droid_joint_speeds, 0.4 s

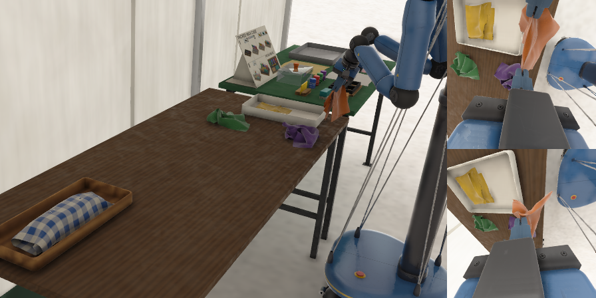R joints -9 -25 139 5 -93 100, 341 -157 1015, 34 14 -93, -94 3 -34, 2. L joints -45 -10 127 -2 -93 -50, 344 -36 1016, 32 -26 -91, -94 2 -34, 2. Torso joints 808. Base. Camera -15 2158 1632, 33 -86 -40, -92 -39 7

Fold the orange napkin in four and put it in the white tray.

[0.00, 0.00, 0.00, 0.00, 0.00, 0.00, 1.00, 0.01, 0.00, 0.00, 0.00, 0.00, 0.00, 1.00, 0.000, -0.008, -0.152, -0.001]
